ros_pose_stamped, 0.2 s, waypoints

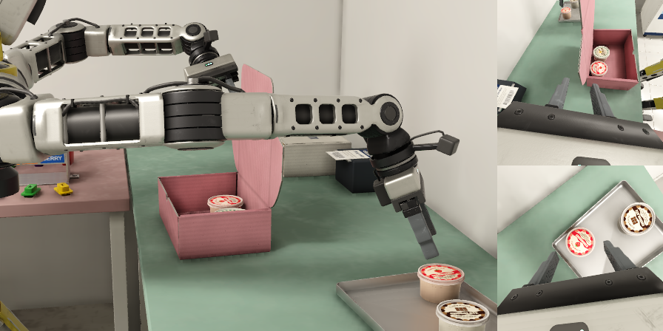R 662 -404 98, 36 -21 -91, -50 -87 0, 85. L 526 197 203, 12 -78 -62, -96 7 -27, 41. Base. Camera 31 -1383 519, 31 91 -26, 95 -33 0
right_pose: {position: {x: 0.6616, y: -0.4038, z: 0.0976}, orientation: {x: 0.944, y: -0.250, z: 0.208, w: 0.058}}
right_gripper: {position: 0.0851}
left_pose: {position: {x: 0.5258, y: 0.1969, z: 0.2026}, orientation: {x: 0.566, y: -0.698, z: 0.377, w: 0.223}}
left_gripper: {position: 0.0408}
base: {forward: 0.0000, left: 0.0000, turn_left: 0.000}

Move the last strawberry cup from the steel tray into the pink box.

right_pose: {position: {x: 0.6673, y: -0.4057, z: 0.0846}, orientation: {x: 0.944, y: -0.250, z: 0.208, w: 0.058}}
left_pose: {position: {x: 0.5255, y: 0.1968, z: 0.2027}, orientation: {x: 0.567, y: -0.697, z: 0.378, w: 0.223}}
base: {forward: -0.0001, left: 0.0000, turn_left: 0.000}
